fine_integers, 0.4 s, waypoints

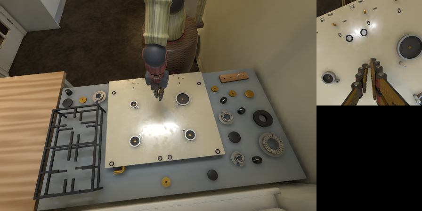R 429 -148 112, 1 1 -100, 39 92 1, 6. Base. Camera 781 -193 747, -42 5 -91, 18 98 -4
42942,-14785,11161,6292,30753,229,638,0,0,0

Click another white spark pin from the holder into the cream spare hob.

44510,-24840,10713,8222,30321,29,32,6,1,1
